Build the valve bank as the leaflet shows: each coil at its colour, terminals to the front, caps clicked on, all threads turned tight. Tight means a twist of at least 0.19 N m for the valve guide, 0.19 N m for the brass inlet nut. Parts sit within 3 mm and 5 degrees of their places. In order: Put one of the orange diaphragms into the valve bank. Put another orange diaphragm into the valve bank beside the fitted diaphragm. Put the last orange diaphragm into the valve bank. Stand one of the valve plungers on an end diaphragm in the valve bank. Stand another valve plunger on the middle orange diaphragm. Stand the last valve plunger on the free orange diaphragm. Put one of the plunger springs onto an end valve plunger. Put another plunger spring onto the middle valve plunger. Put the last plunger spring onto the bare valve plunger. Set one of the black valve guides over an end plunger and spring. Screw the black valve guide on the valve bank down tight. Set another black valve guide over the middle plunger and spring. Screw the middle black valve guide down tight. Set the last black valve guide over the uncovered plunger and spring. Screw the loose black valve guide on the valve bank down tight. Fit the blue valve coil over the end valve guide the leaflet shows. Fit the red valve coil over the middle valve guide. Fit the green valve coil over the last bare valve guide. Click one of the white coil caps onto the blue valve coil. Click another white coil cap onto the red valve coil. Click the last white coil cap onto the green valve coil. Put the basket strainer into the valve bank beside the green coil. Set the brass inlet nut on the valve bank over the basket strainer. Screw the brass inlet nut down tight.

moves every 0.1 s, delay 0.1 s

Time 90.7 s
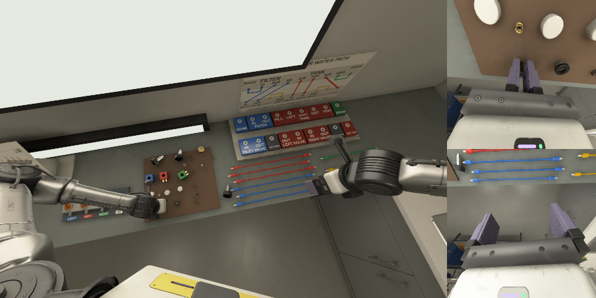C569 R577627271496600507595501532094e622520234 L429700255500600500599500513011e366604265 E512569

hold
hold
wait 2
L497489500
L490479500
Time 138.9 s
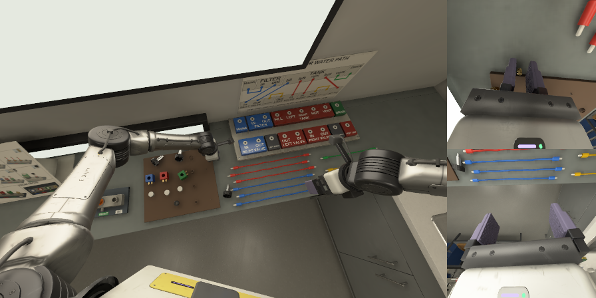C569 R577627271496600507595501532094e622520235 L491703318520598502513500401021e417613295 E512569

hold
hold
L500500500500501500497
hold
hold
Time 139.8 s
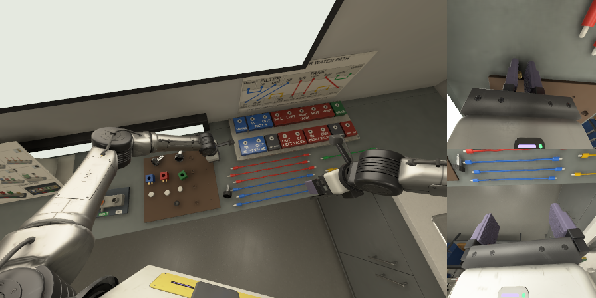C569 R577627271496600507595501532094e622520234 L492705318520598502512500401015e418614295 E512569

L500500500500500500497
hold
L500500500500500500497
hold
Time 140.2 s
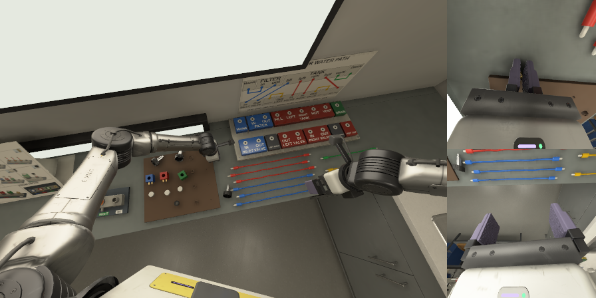C569 R577627271496600507595501532094e622520234 L492705318520598502512500401009e418614295 E512569

hold
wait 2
L496489499e492491504
L490478496e482484505
L472474490e464481500
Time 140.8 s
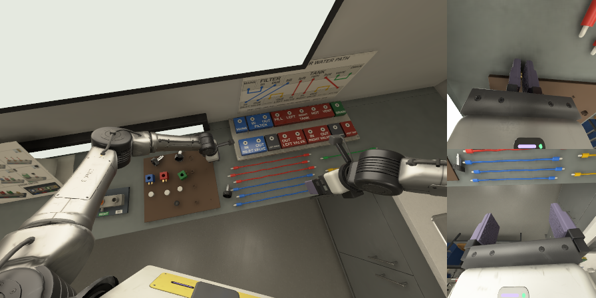C569 R577627270496600507595501532094e622520234 L491704318521598502512500401008e417613295 E512569

L455478481e450481492
L442483475e441481485
L438487474e440481479
L436490473e442481474
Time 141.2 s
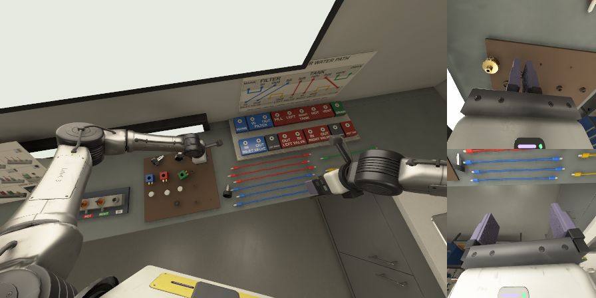C569 R577627271496600507595501532094e622520235 L475694312520598503512500401008e399605293 E512569

L436492472500499500500e445480470
L436492473500498500500e448479467
L437492474500495500500e451478463
L439492475499484500500e455479459
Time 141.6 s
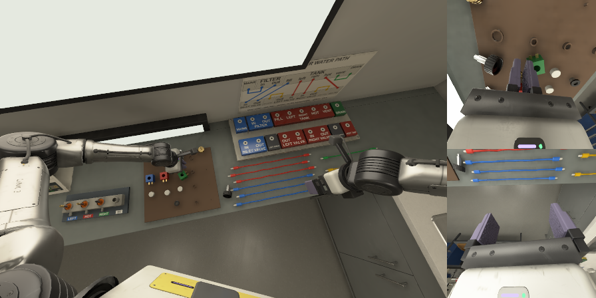C569 R577627271496600507595501532094e622520234 L449690301521598503514501401008e376597281 E512569

L441493476499472500500e459480456
L443494477500466500500e464480456
L443493477500465500500
L443492477500465500500
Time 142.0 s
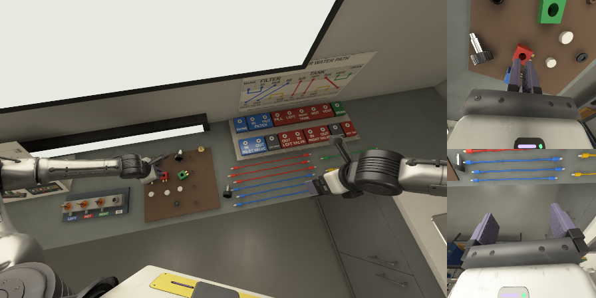C569 R577627271496600507595501532094e622520235 L424687291518598509546500411008e358588264 E512569

L442493477500465500500
L442493477500466500500
L442493477500465500500
L442493477500465500500
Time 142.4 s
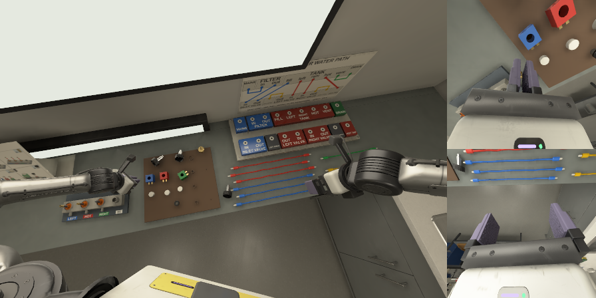C569 R577627271496600507595501532094e622520235 L403684283513598516579500439008e348577247 E512569

L442494477500465500500
L442495477500466500500
L446497478499469500500
L459501482499478500500
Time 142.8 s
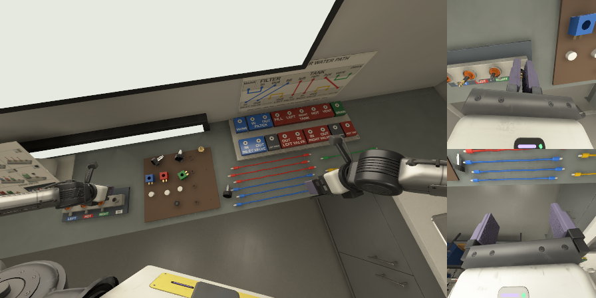C569 R577627271496600507595501532094e622520235 L376681272502598521599500490008e344565236 E512569

L473504488500488500500
L485505494500495500500
L491503497500497500500
L495502498
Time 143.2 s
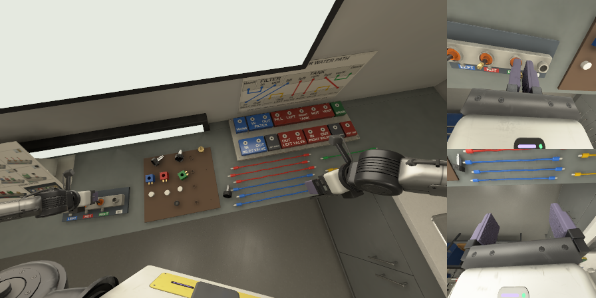C569 R577627271496600507595501532094e622520235 L363682267498598521599500511008e344562233 E512569

L497501498
hold
hold
hold
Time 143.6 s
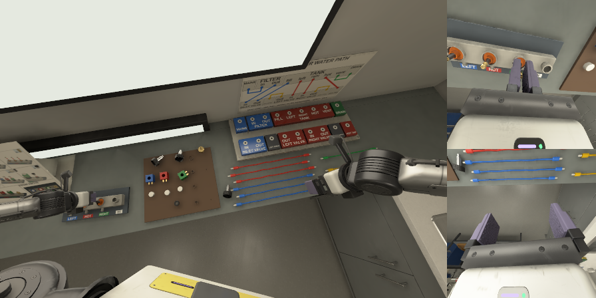C569 R577627271496600507595501532094e622520235 L361683266498598520599500513008e344562233 E512569

L500501501
L500503501
L500505500
L500505500
L500505500
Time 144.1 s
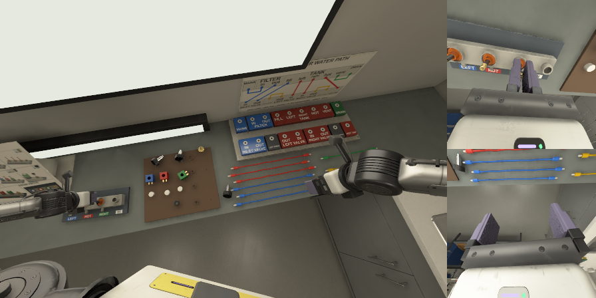C569 R577627271496600507595501532094e622520235 L361684266498598520599500513008e344563234 E512569

L500505500
L500506499
L501506499
L501504500
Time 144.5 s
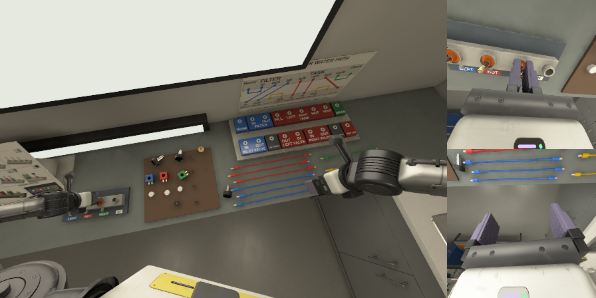C569 R577627271496600507595501532094e622520235 L361686266498598520599500513008e344564235 E512569

hold
hold
hold
hold
L500500500500500501510
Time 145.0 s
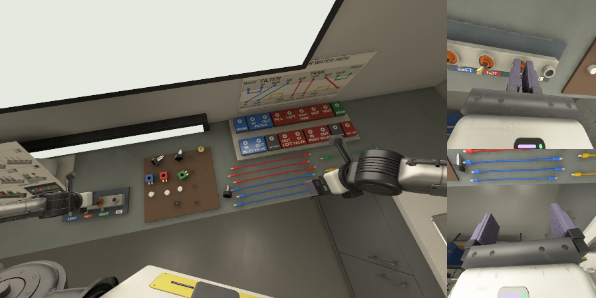C569 R577627271496600507595501532094e622520235 L362687266498598520599500513008e344565235 E512569

hold
L500500500500500500500
hold
hold
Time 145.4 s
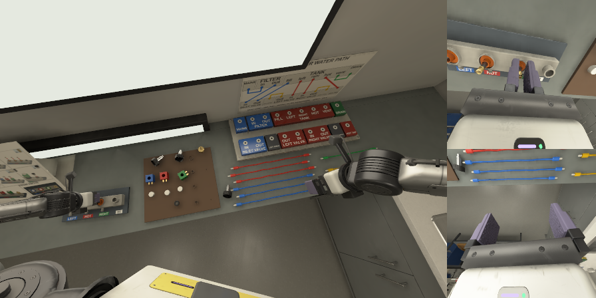C569 R577627271496600507595501532094e622520235 L362687266497598520599500513013e344565235 E512569

hold
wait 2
L502490499
L505480500500498500500e497487486
L510480506501489500500
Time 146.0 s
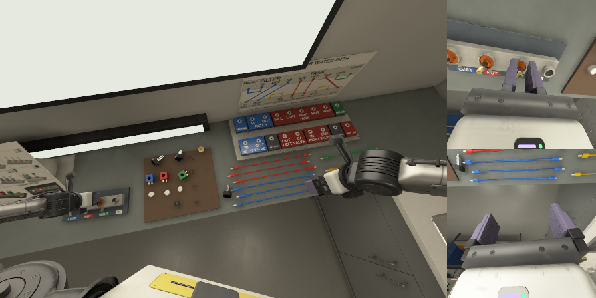C569 R577627271496600507595501532094e622520235 L362687266497598520599500513018e344564235 E512569

L518488514502479500537
L523494520502472500500
L525497522501468501500
L525500523501467501500
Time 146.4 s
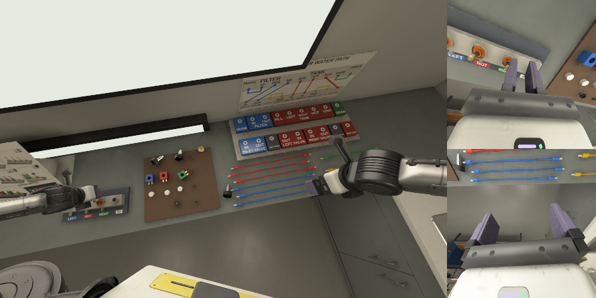C569 R577627271496600507595501532094e622520235 L368680271492597521593500537018e343563233 E512569

L525501522502468501500
L525502523502468501500
L524503522501468502500
L525503523501468502500
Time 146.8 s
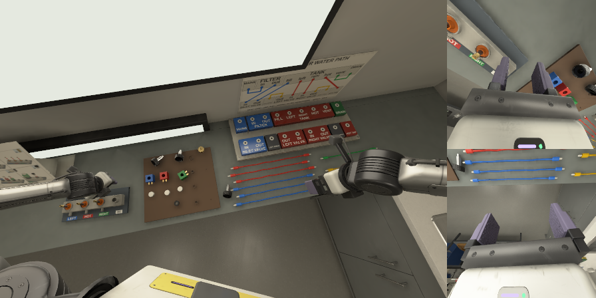C569 R577627271496600507595501532094e622520235 L378680280481597516566500575049e346571242 E512569

L525503522501468502500
L525503521501468502500
L525504521501468502500
L525504521500468502500e519518531
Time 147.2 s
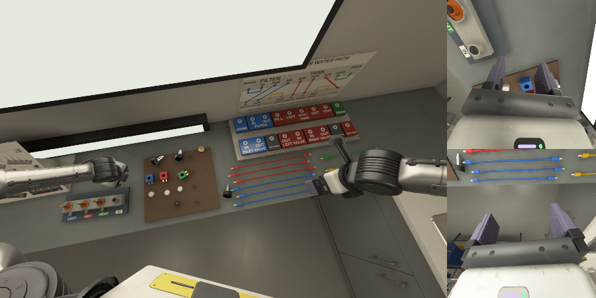C569 R577627271496600507595501532094e622520235 L389681289473596507526500597055e351580254 E512569

L524503521500469502500e519515529
L520502517500475501500
L514502511500482501500
L510503508500487501500
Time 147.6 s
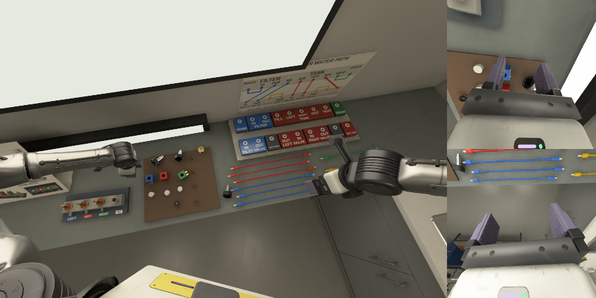C569 R577627271496600507595501532094e622520235 L398683297470595495483500599055e359587265 E512569

L511502509500488501500e508511507
L512502509500488500500e505522496
L511502508500488500500e504533486
L509502507500488501500e505540480
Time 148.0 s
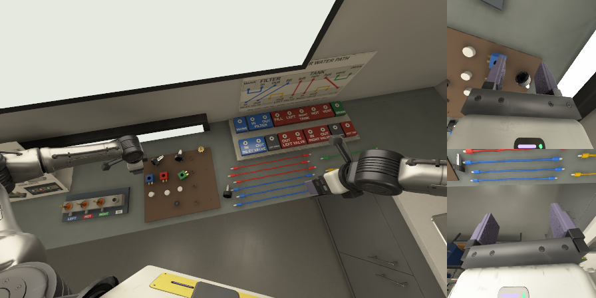C569 R577627271496600507595501532094e622520235 L403683301471595489465500594055e362592267 E512569

L509502508500488501500e509541480
L510502509500487501500e513541481
L510502509500487501500e517541483
L513503512500484501500e527551481
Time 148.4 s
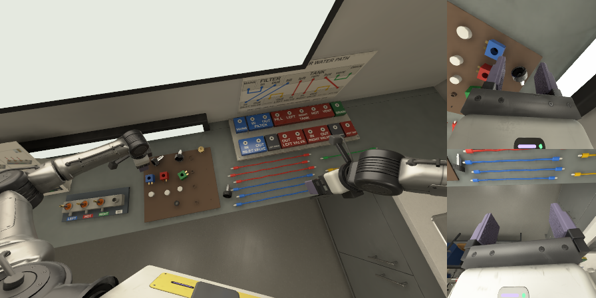C569 R577627271496600507595501532094e622520235 L407684304472595483449500586055e365609259 E512569

L517505515500480501500e541560480
L518507513499479501500e547555484
L515509510499484501500e540538492
L510508508500490501500e528522498
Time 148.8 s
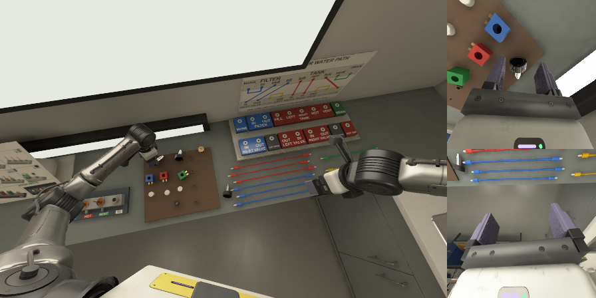C569 R577627271496600507595501532094e622520235 L413686308477594475428501570055e380631252 E512569

L506505507501495501500e516511500
L504502504501498500500e508505501
hold
L500500501
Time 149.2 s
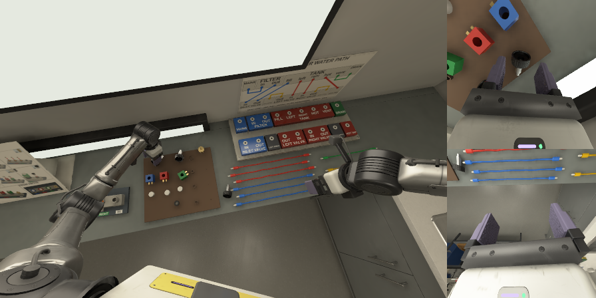C569 R577627271496600507595501532094e622520235 L416689311479594473422500562055e388637251 E512569

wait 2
L500501500
L500503500
L500505499
L500506499
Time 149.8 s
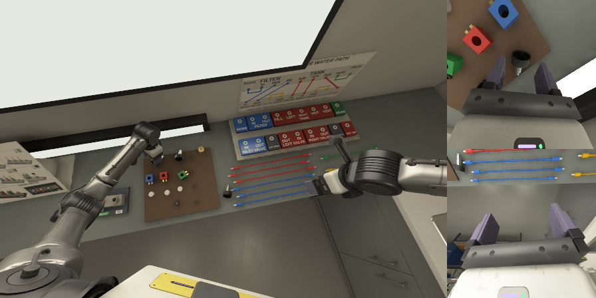C569 R577627271496600507595501532094e622520235 L416689311479594473422500562055e388637251 E512569

L500506499
L500506500500499500500
L500506500
L500506500
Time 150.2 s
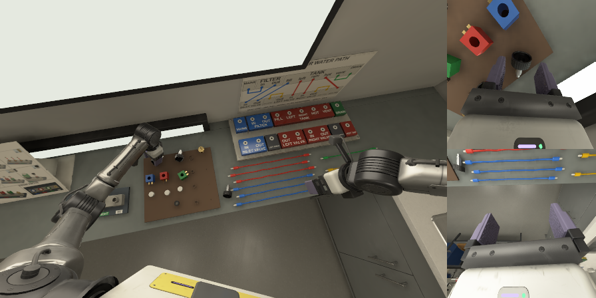C569 R577627271496600507595501532094e622520235 L416692311479594473422500562055e389638251 E512569

L500506500
L500506500
L500506500
L500506500
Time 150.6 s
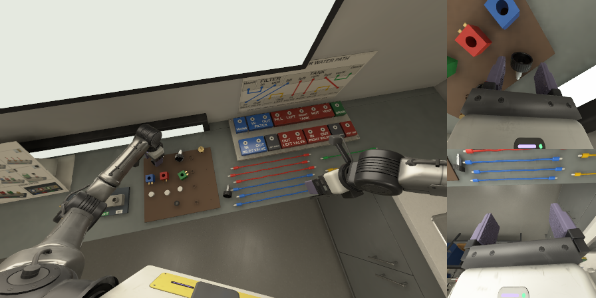C569 R577627271496600507595501532094e622520235 L416694311479594473421500562055e390638251 E512569

L500506500
L500506500
L500506500
L500506500
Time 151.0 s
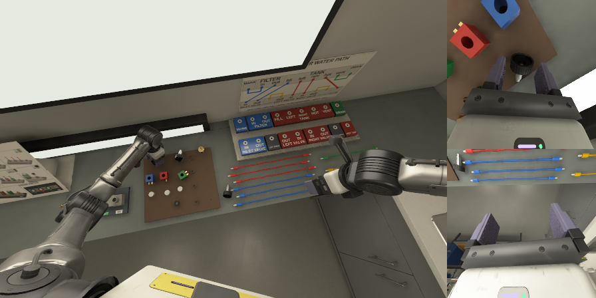C569 R577627271496600507595501532094e622520235 L416697311479594473421500562055e390639251 E512569

L500506500
L500506500
L500506500
L500506500
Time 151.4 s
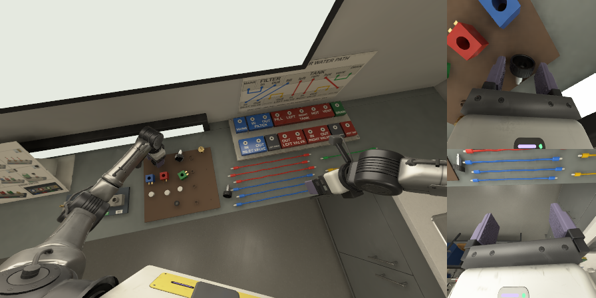C569 R577627271496600507595501532094e622520235 L416699311479594473421500562055e391639251 E512569

L500506500
L500504500
hold
hold
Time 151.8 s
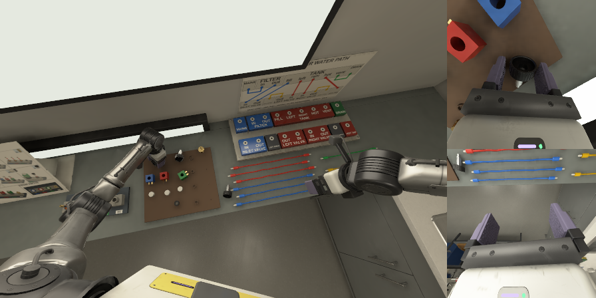C569 R577627271496600507595501532094e622520235 L416702311479594473421500562055e392640251 E512569

L500500500500500500460
L500500500500500500460
L500500500500500500460
hold
L500500500500500500460
L500500500500500500460
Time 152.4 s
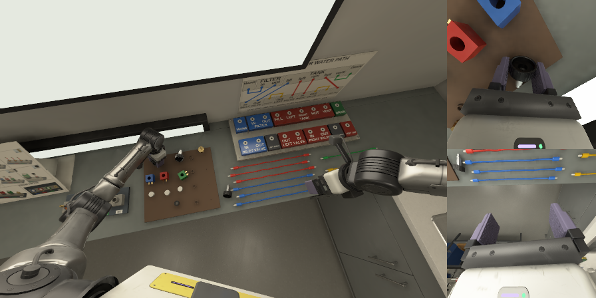C569 R577627271496600507595501532094e622520235 L416702311479594473421500562041e392640251 E512569

L500500500500500500490
L500500500500500500490
L500500500500500500490
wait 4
L498489498
L493479495501499499500
L479476488509497493500
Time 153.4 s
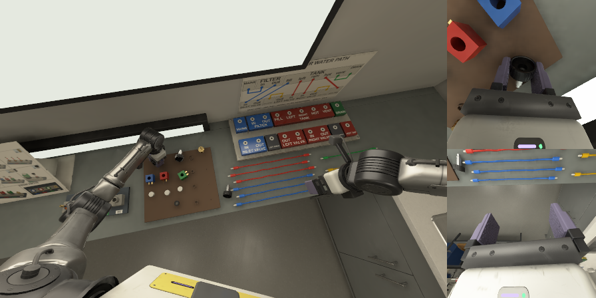C569 R577627271496600507595501532094e622520235 L416700310479594473421500562040e392640250 E512569

L466480480518494487500
L458484474523492484500
L458487474525492483500e467486421
L456489475526492484500e483490415
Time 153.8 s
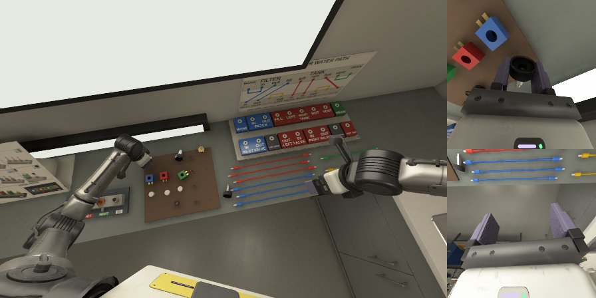C569 R577627270496600507595501532094e622520235 L404692303495600493417500556040e375634232 E512569

L454491472528491484500e503497412
L450491472529491485500e515496416
L449491471530490486500
L448490470530490487500
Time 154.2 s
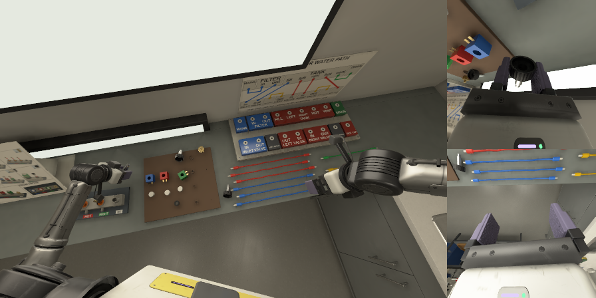C569 R577627270496600507595501532094e622520234 L386687293517593532411501546040e374631198 E512569

L447489471530490488500
L447488471531490489500e529504463
L447488471532490490500e539519479
L448488470532491491500e541528496
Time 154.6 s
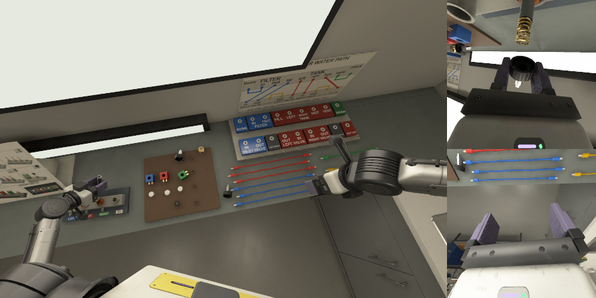C569 R577627271496600507595501532094e622520235 L363682281525567570406501533040e382628176 E512569

L448488471532491492500
L449489472532491493500
L452491472531492494500
L463495477524494496500
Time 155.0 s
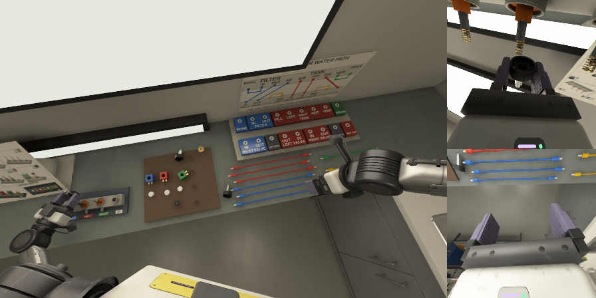C569 R577627271496600507595501532094e622520234 L344677270520533592402500522040e395639178 E512569

L475500486514497498500
L486503493507499498500
L492503497504500499500
L496502499
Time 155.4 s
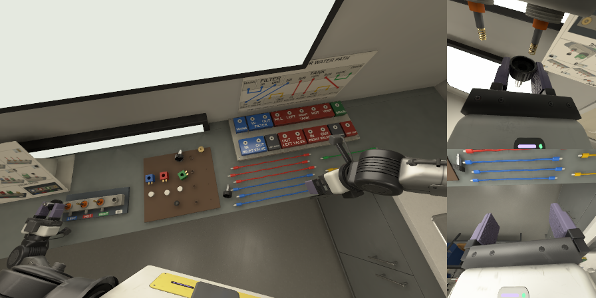C569 R577627271496600507595501532094e622520234 L329676260513503599401500513040e392641187 E512569

L498501500
L499500500
hold
hold
